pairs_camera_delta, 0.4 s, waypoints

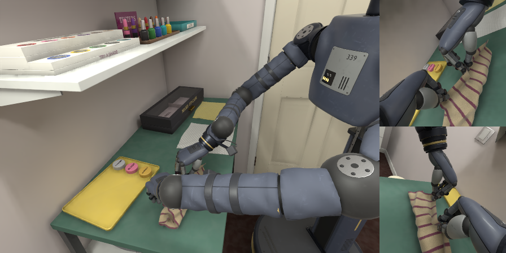R -14 184 695, -17 89 41, -92 1 -40, 0, tips 13 41 124, 23 49 125, 2 47 125, -13 47 122, -28 48 109. L -71 224 636, -3 77 64, 46 58 -67, 0, tips 13 -49 124, 21 -47 125, 3 -49 127, -13 -47 122, -28 -49 109. Base. Camera 1021, -6 -86 -50

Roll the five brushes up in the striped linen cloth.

R: position x=-3 y=+4 z=+5 rotation rx=+0.4 ry=-0.4 rz=-1.5 thumb thumb_x=+6 thumb_y=+29 thumb_z=-14 index index_x=-5 index_y=-17 index_z=-8 middle middle_x=+2 middle_y=-8 middle_z=-4 ring ring_x=+0 ring_y=+1 ring_z=+0 little little_x=+0 little_y=+0 little_z=+0 | L: position x=-5 y=+6 z=+6 rotation rx=-0.9 ry=+1.2 rz=+0.5 thumb thumb_x=+6 thumb_y=-26 thumb_z=-14 index index_x=-2 index_y=+15 index_z=-7 middle middle_x=+2 middle_y=+11 middle_z=-6 ring ring_x=+0 ring_y=-1 ring_z=+0 little little_x=+0 little_y=+0 little_z=+0 | base forward=+0 left=+0 turn_left=+0.0
